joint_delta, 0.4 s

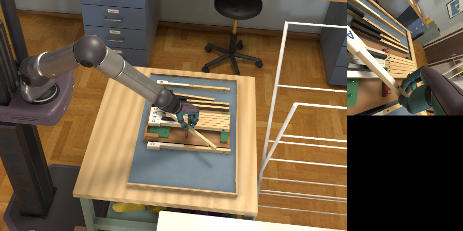R joints 25 53 30 96 28 4 -97, 631 38 101, 22 -19 -96, 63 78 -1, 7, tips 15 35 124, 23 58 125, 6 57 125, -10 43 56, -22 42 51. Torso joints 722. Base. Camera 685 -1218 1456, -6 69 -72, 99 11 2

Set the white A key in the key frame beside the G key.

R526588551343373786318493t501516495i499492497m500492496r500500500l501499500 B500500500
